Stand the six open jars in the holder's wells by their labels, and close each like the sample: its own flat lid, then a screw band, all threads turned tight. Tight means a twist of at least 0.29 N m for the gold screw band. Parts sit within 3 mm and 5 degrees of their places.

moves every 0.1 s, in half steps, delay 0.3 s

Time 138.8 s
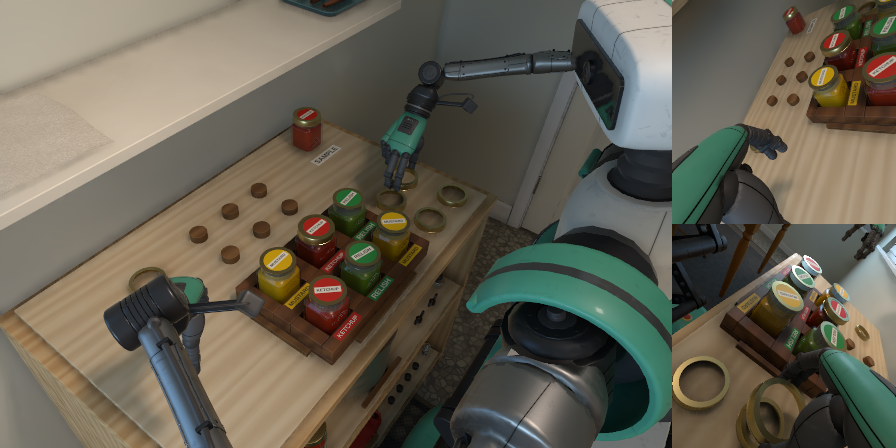C543 R543672473500600500458500409067t515507624i524589625m506589625r490541557l478541552e628605480 L459654356500600500515500401090t515506624i524401626m506401626r490460566l478461559e509605264

R457472410498446500500e415486489
R455480408500446500500e408490483
R456492406500446498500e405496475
R456496404498446500500e401498467
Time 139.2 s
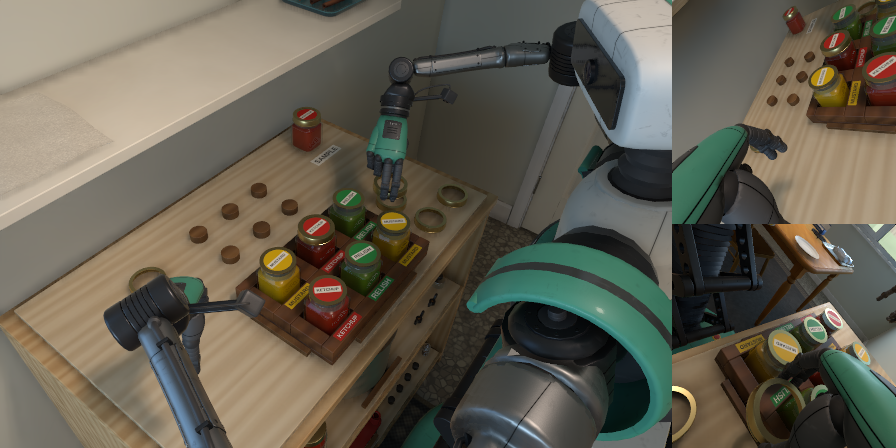C543 R533664455499600500496500400067t515507624i524589625m506589625r490543556l478541551e612601479 L459654356500600500515500401090t515506624i524401626m506401626r490460566l478461559e509605264

R456500404498448500500e400498458
R456502404500446500500e400500447
R456500404500446502500e401502437
R456502404500446502500e403506427
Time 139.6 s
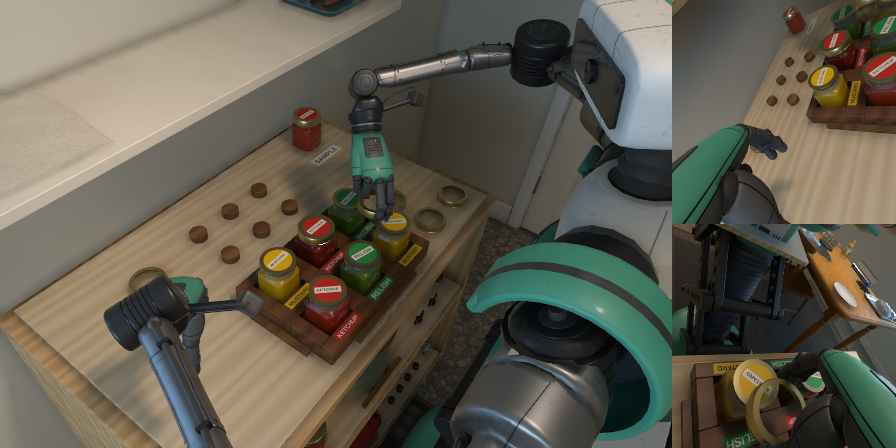C543 R525662437500600499531499405067t515507624i524589625m506589625r490543556l478541551e591601472 L458654356500600500515500401090t515506624i524401626m506401626r490460566l478461559e509605264

R456502404500446502500e407506416
R458504403500444500500e413504403
R458504405500446500500
R462504415500452502500
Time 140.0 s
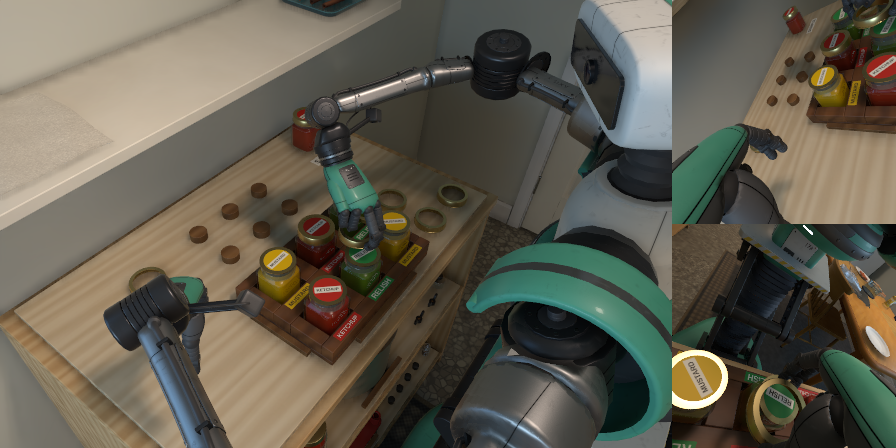C543 R514662414500600500569500428067t515507624i524589625m506589625r490543556l478541551e570603457 L458654356500600500515500401090t515506624i524401626m506401626r490460566l478461559e509605264

R470506428500460502500e451520409
R480506451500472502500
R487506470500482502500
R494504487
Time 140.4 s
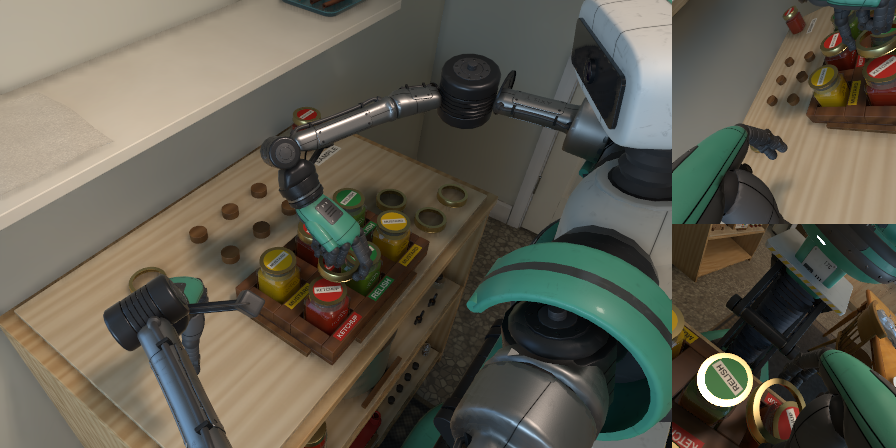C543 R506663396500600500590499456067t515507624i524589625m506589625r490543556l478541551e557605436 L458654356500600500515500401090t515506624i524401626m506401626r490460566l478461559e509605264

hold
R500502502500500500500
hold
R500502500
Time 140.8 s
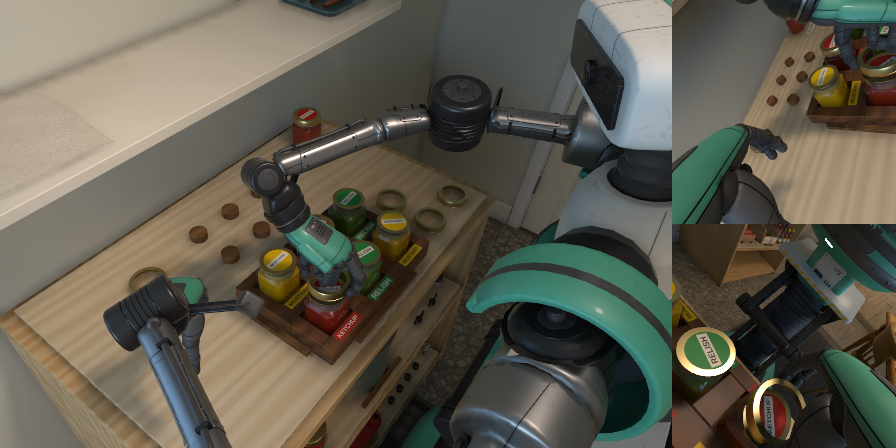C543 R505664392500600500593500464067t515507624i524589625m506589625r490543556l478541551e554607430 L459654356500600500515500401090t515506624i524401626m506401626r490460566l478461559e509605264

R500504498
R500516498
R498528500e499522494
R498528500e501524496
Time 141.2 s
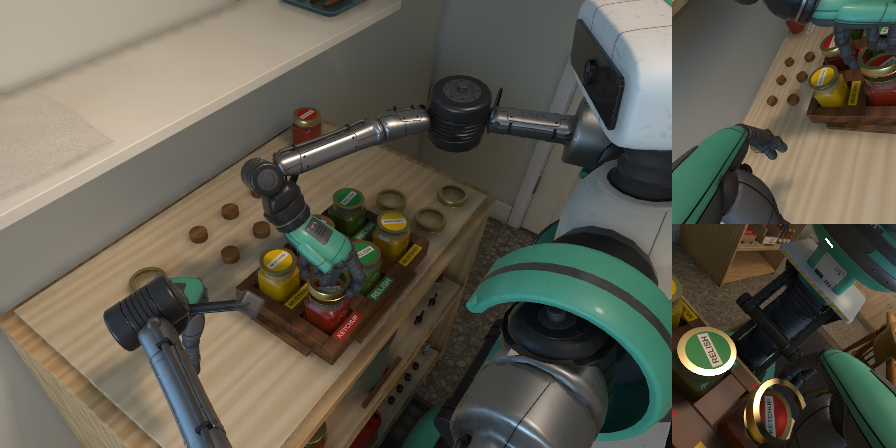C543 R504664392500600500593500464067t515507624i524589626m506589625r490543556l478541551e554607430 L458654356500600500515500401090t515506624i524401626m506401626r490460566l478461559e509605264

R500520500
R502512500
R500508500500504500500
R500506498500524500500
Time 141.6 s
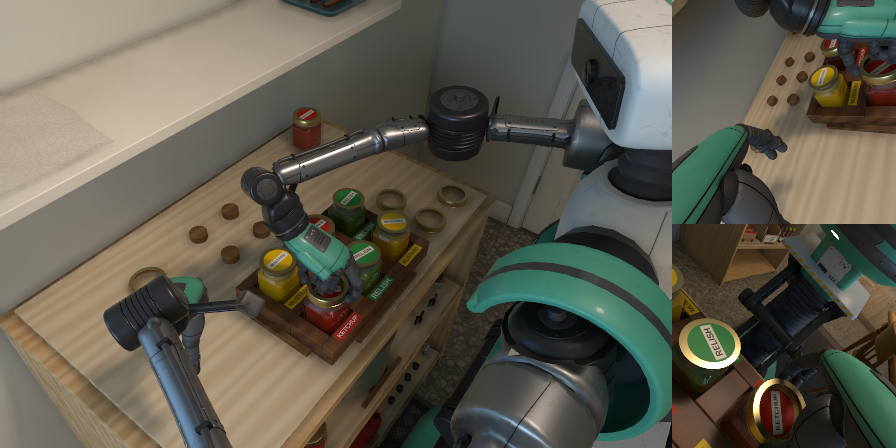C543 R504668392500600500593500464067t515507624i524589626m506589625r490543556l478541551e554611429 L458654356500600500515500401090t515506624i524401626m506401626r490460566l478461559e509605264

R500506500500548500500
R502506500500576500500i497485499m501488499e530506572
R502506500500598500500
R502506500500608500500e557502600
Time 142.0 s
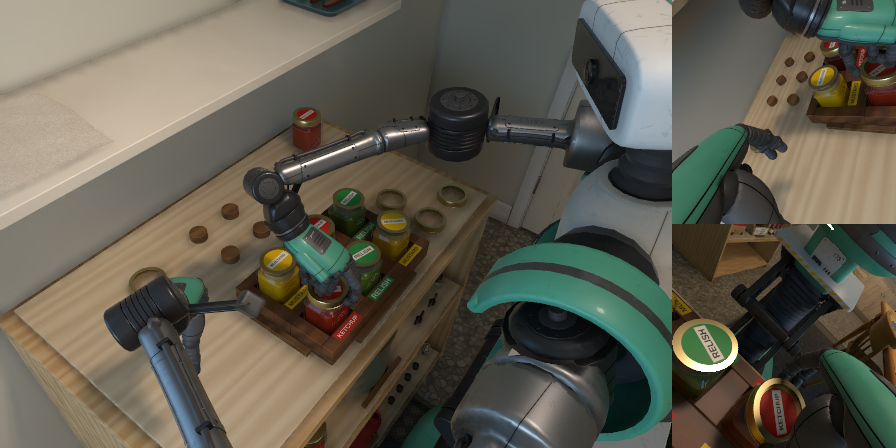C543 R504669392500600500586500449067t515507624i525588626m506589625r490543556l478541551e556612433 L459654356500600500515500401090t515506624i524401626m506401626r490460566l478461559e509605264

R500506500498610500500
R500506500498610500500e567488586
R500506500498608500500t502527497i498486500m500489499
R502506498498602500500
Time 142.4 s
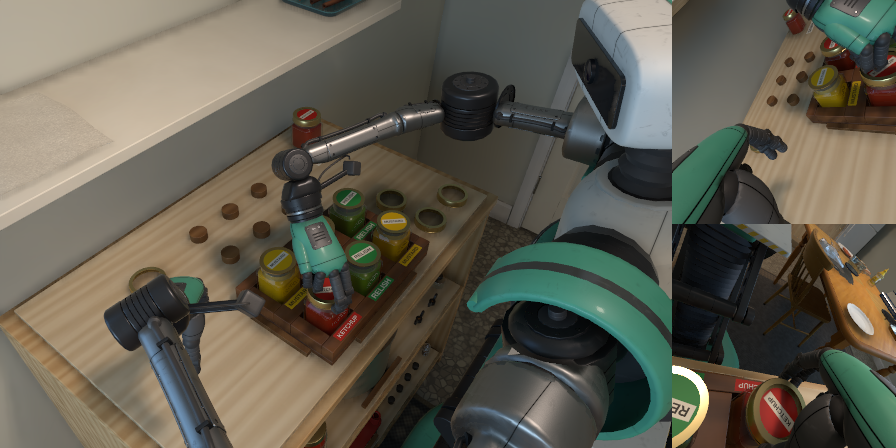C543 R504669392500600501520501402067t515507624i524588625m507589625r490543556l478541551e566613452 L459654356500600500515500401090t515506624i524401626m506401626r490460566l478461559e509605264

R502506498500598500500e541442540
R502506498500590500500
R502506498498580500500
R502506498498572498500e509468505
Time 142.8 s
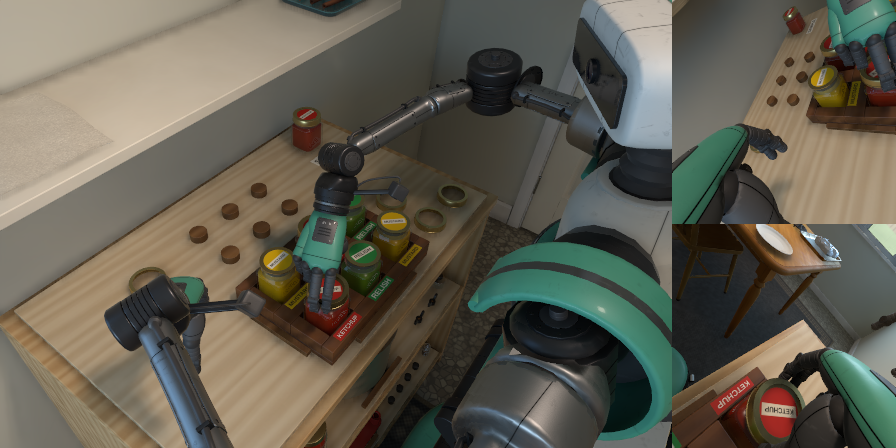C543 R504669392500600501450501414067t515507624i524589625m507589625r490543556l478541551e578606464 L459654356500600500515500401090t515506624i524401626m506401626r490460566l478461559e509605264

R504506497500574498500e507522507
R502506498500582498500e503566504
R500506498500590500500e489568492
R500506498502598500500
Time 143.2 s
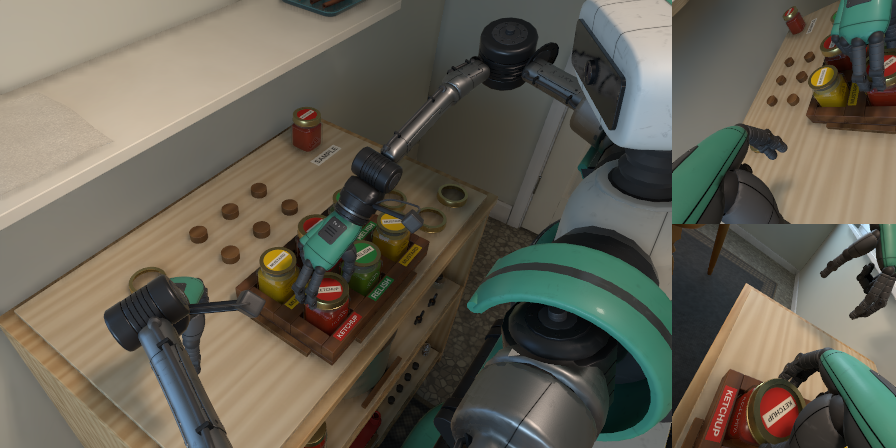C543 R505669392500600500416500446067t514507624i524589625m506589625r490543556l478541551e580600466 L459654356500600500515500401090t515506624i524401626m506401626r490460566l478461559e509605264

R500506498502606500500
R500506498502610500500e439520439
R500506500502610498500t504527497m500488499e436514427
R498506500502608498500e437508421
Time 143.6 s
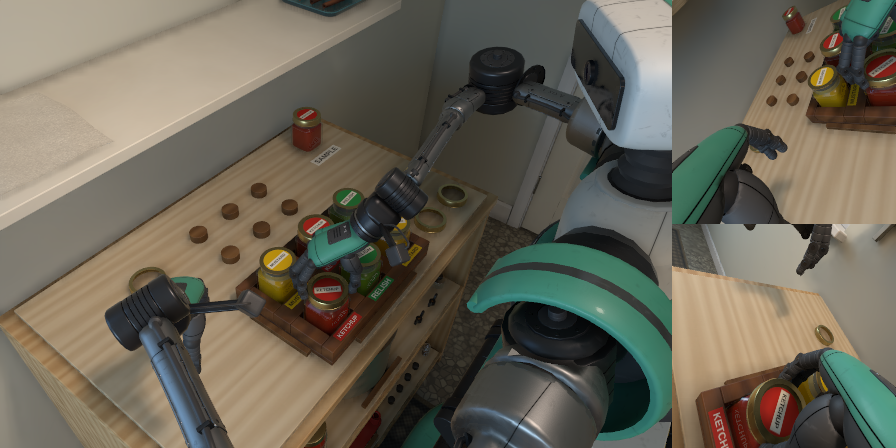C543 R504670392500600500401500512067t514507624i524589625m506589625r490543556l478541551e575611461 L459654356500600500515500401090t515506624i524401626m506401626r490460566l478461559e509605264

R498506500502608498500
R498506500502610498500e454528416
R500506500500604498500e461512423
R500506500500588498500e467480436
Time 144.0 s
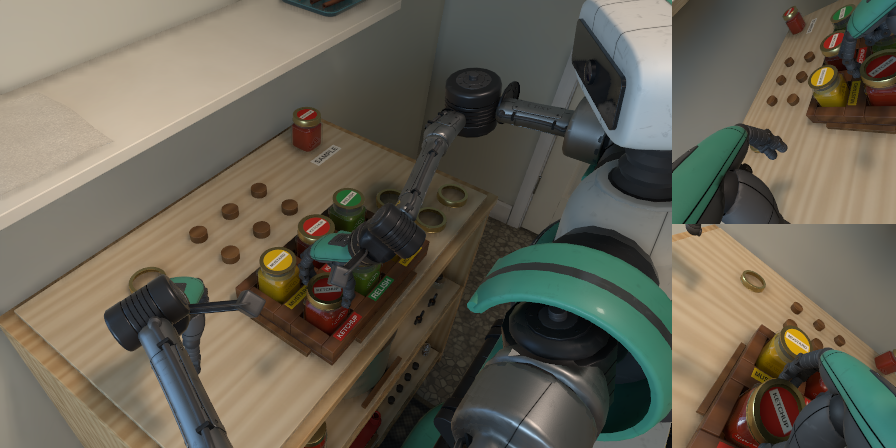C543 R504670392500600500446500584067t515507625i523589625m506589625r490543556l478541551e563615446 L459654356500600500515500401090t515506624i524401626m506401626r490460566l478461559e509605264

R500506500502566498500e476464453
R500506500500536500500
hold
hold
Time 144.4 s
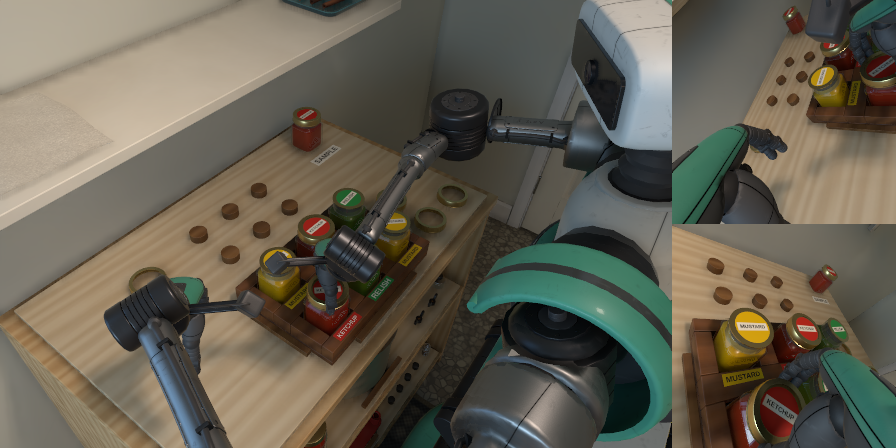C543 R504670392500600501496499600067t515507625i523589625m506589625r490543556l478541551e556613432 L459654356500600500515500401090t515506624i524401626m506401626r490460566l478461559e509605264

R500504502t502525497i499487500m501489499
R500504500500498498500t501511500i499494500m500495500
R500504500500478498500t499500500i500501500m500501500
R500504500500452500500t500499500
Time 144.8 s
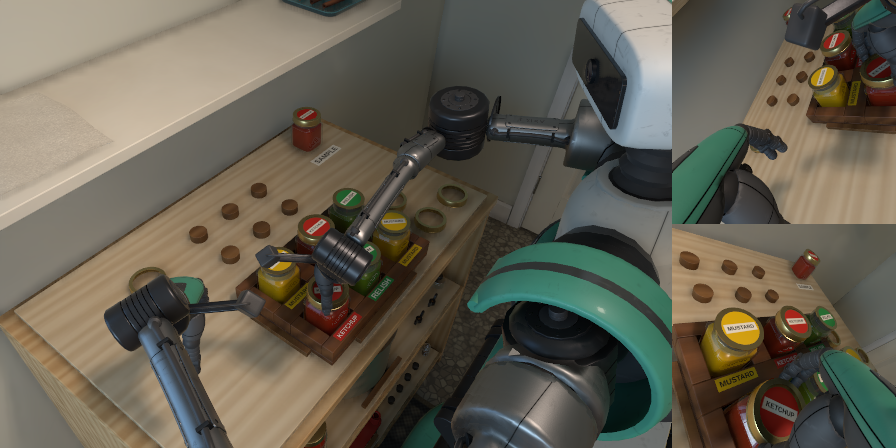C543 R504670392500600500501500600067t516507625i524589625m506589625r490543556l478541551e556612432 L459654356500600500515500401090t515506624i524401626m506401626r490460566l478461559e509605264

R500504502498424500500t500498500i500501500m500502500e523492555
R502504502498404500500t500498500i500502500m500502500
R502502500498394500500t499497500i500504500m500504500e543488580
R502500500500394502500t499492500i500507500m500506500r500500503l500499501
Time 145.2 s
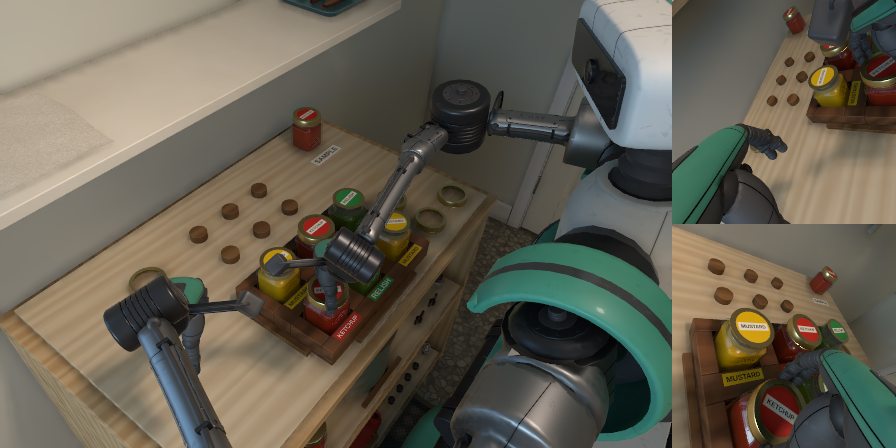C543 R504670392500600500470500595071t516504624i523590625m506591625r490543556l478541551e558611437 L458654356500600500515500401090t515506624i524401626m506401626r490460566l478461559e509605264

R502500500498394502500t499493500i500504500m501504500r500499504l500498505
R502500500498394500500t500496500r500498507l500499504
R502502502498394500500r500499504l500499503
R502502502498394502500t500501500r500501503l501500502e557478553
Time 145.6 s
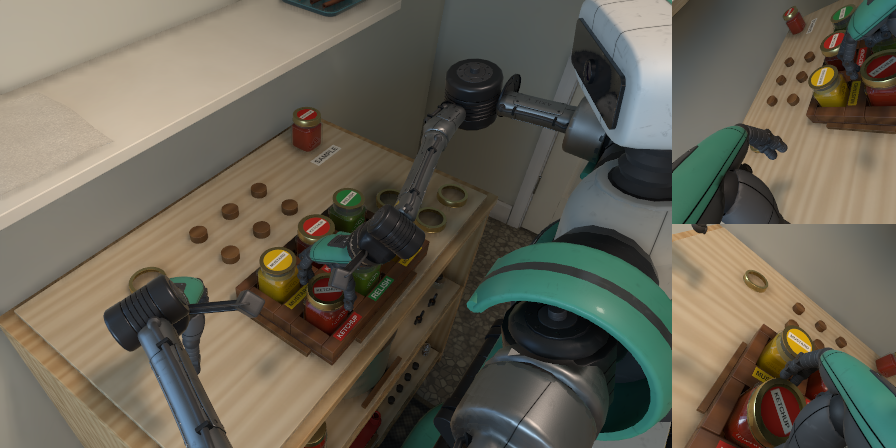C543 R504670392500600500408500539085t515497625i523596625m506596625r490542559l478540554e568608454 L459654356500600500515500401090t515506624i524401626m506401626r490460566l478461559e509605264

R500502502498402502500r500500502
R500500502498410500500l501500502
R498500502498418500500r500500502l500500502
R496498501496422501500r500500502
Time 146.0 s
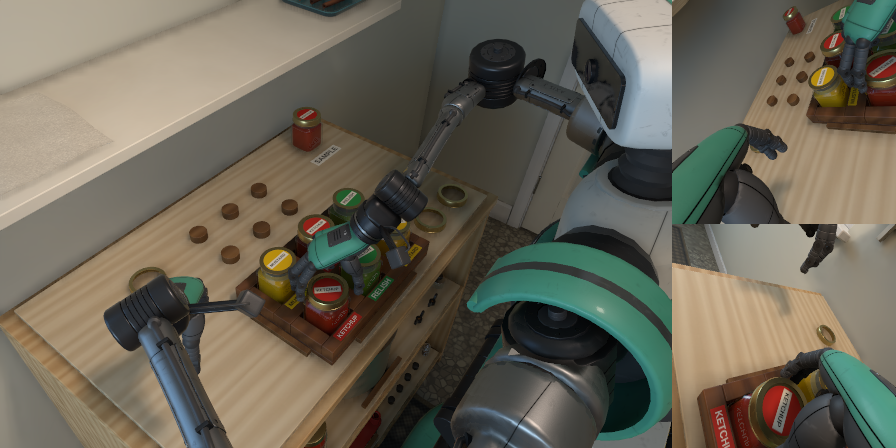C543 R505670392500600501406501467084t515497625i523596625m507596625r490542563l479540557e579604465 L459654356500600500515500401090t515506624i524401626m506401626r490460566l478461559e509605264

R496500501496424501500l500500502
R496500501498420500500r500499501e490556491 L500502500
R498502502500412502500
R498504502500406502500
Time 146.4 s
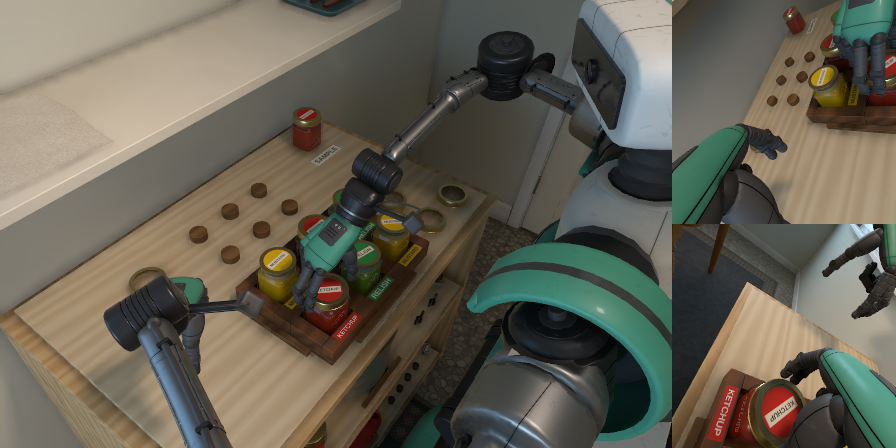C543 R505670392500600500434500425084t515497625i523596625m507596625r490541565l478540559e580605466 L459654356500600500515500401090t515506624i524401626m506401626r490460566l478461559e509605264

R498502500500398502500
R500502498500394500500
R500502498500394500500e432500420
R500504500500394500500
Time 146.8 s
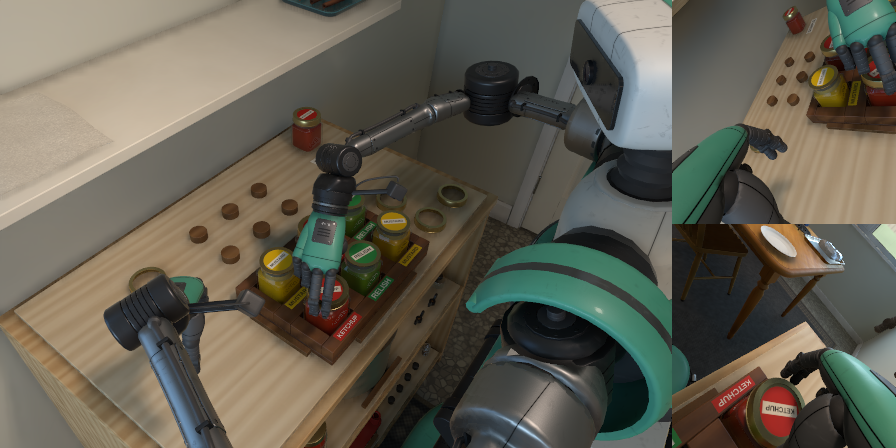C543 R504670392500600500505500400084t515497625i523596625m507596625r490541566l479540559e573616459 L458654356500600500515500401090t515506624i524401626m506401626r490460566l478461559e509605264

R498502500500392502500e438476405
R500504500502400502500
R498502500502416502500
R498502502504442501500e477482445
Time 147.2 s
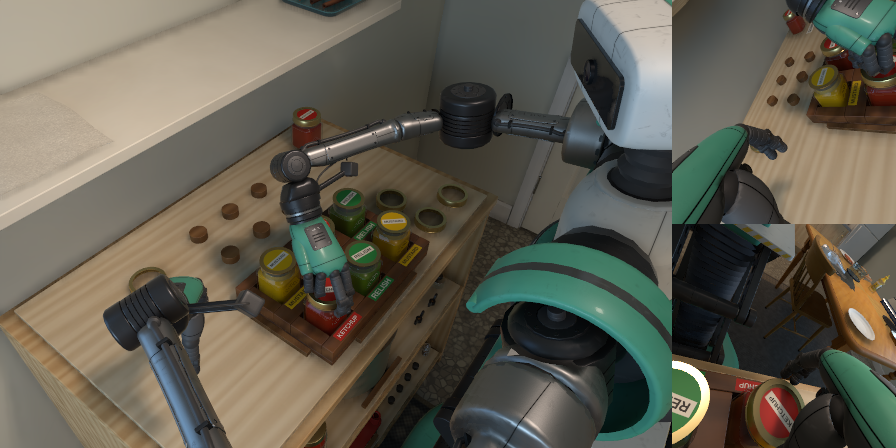C543 R504670392500600498566499425084t515497625i523596625m507596625r490541566l479540559e560616441 L458654356500600500515500401090t515506624i524401626m506401626r490460566l478461559e509605264

R500502502504472501500
hold
hold
hold
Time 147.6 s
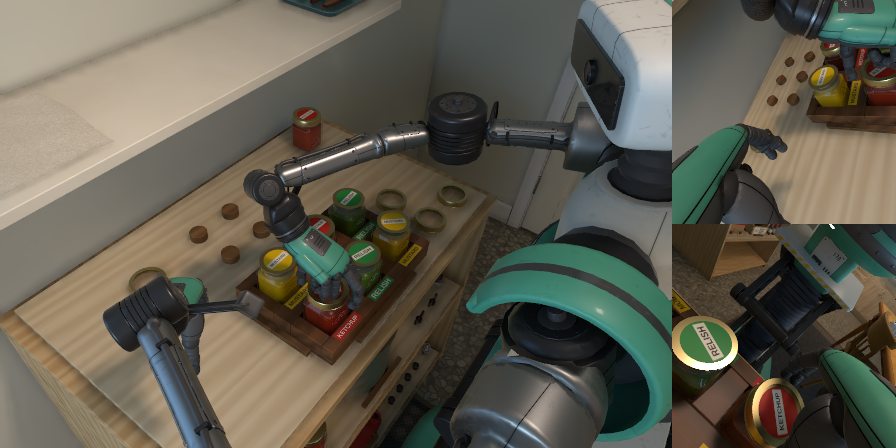C543 R504670392500600499592499460084t515497625i523596625m507596625r490541566l479540559e555613429 L458654356500600500515500401090t515506624i524401626m506401626r490460566l478461559e509605264

R498504500t500504500i500495500m500495500
Rt500510500i500489500m500489500
R500502500500504500500t500503500i500499500m500499500
R500500500500510500500t500510500i500496500m500496499r500500499l500500499
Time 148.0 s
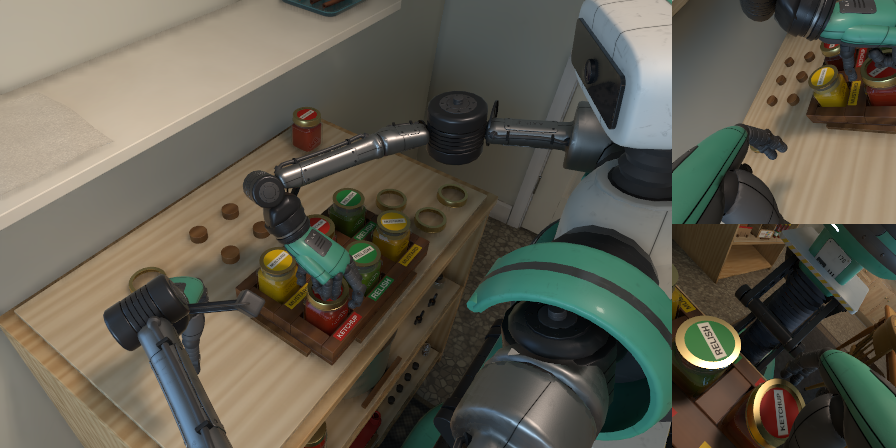C543 R504670392500600500592500461082t515498625i523595625m507595625r490541566l479540559e555613429 L458654356500600500515500401090t515506624i524401626m506401626r490460566l478461559e509605264

R500502502500526500500t501521499i499490500m499491499r500500497l500500498
R500502502500544500500t502536495i499481499m499482497l501500497
R502502502500570500500t503536494i499481499m499483497r500500497e529504568
R502502500500594500500t504537493i499479498m500481497r500500497l501501498
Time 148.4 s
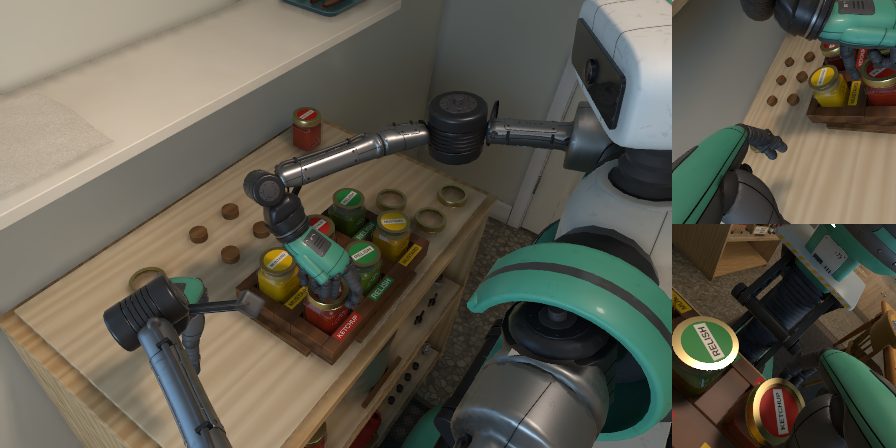C543 R504670392500600500586500449068t514507625i523589625m506589625r490541564l478540558e556614431 L458654356500600500515500401090t515506624i524401626m506401626r490460566l478461559e509605264

R502502500498604500500t503535494i499480499l501500498
R502502500498606500500t503533495i499481499m500483498r500500497l500500498e566500593
R502502500498608500500t503531495i498483499m500485498l500500498
R502502500498606498500t504528497i498485500m500486499r500500497l500500498e564478573
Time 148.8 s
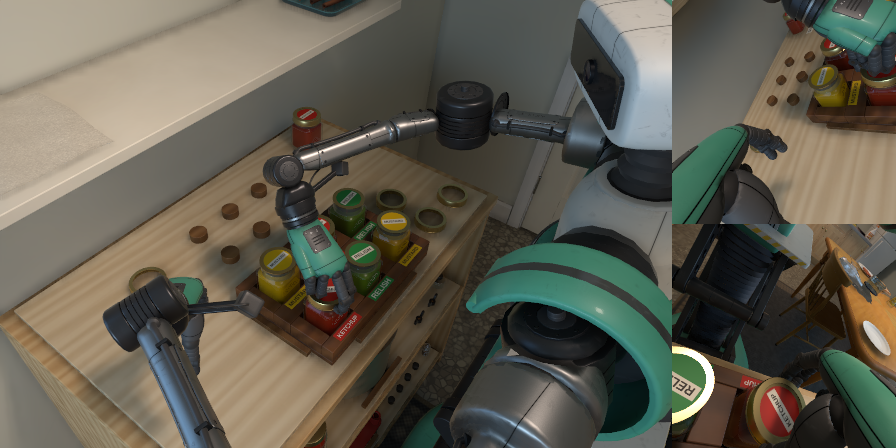C543 R504670392500600501536501407066t514507625i524588625m506588625r490541561l479540555e564616447 L458654356500600500515500401090t515506624i524401626m506401626r490460566l478461559e509605264

R502502500498600500500t504526497i498486500m500488499l500501498
R502502498500594500500t504524498i499487500r500501498l500501498e539442540
R504502497500586500500t503523498m500489499
R504502497498576500500r499501499l500501499e514428512
